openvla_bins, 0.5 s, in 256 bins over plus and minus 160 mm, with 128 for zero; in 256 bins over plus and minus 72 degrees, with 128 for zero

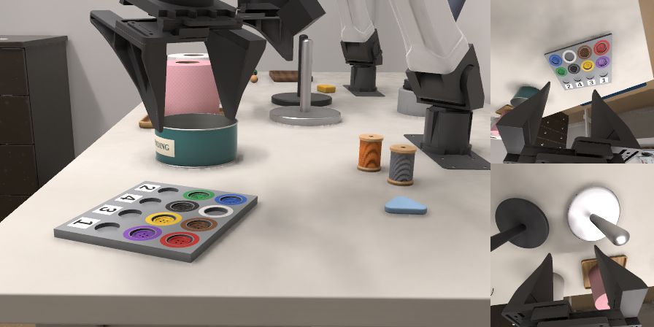R 80 -208 1028, 2 97 26, 1 26 -97, 75. L -44 -46 490, -16 87 47, -78 18 -60, 75. Camera 193, 1 -96 -27

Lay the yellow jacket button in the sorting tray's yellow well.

done
